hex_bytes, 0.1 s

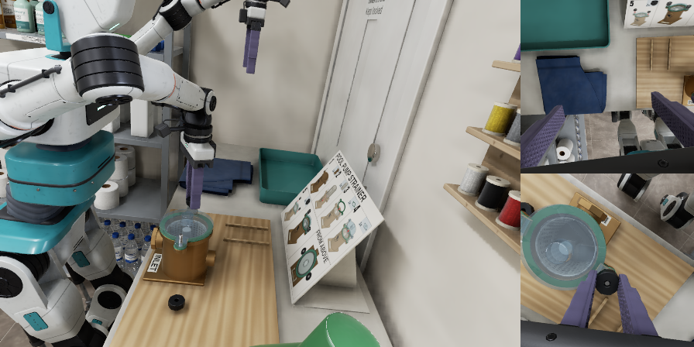R -114 438 770, 0 100 0, -43 0 90, 30. L -19 129 1108, 0 100 0, 12 0 -99, 128. Base. Camera 602, 6 40 91, 99 -14 0

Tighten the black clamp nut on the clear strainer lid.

7FF80180080D80E8079F2800800800800800800000800800800
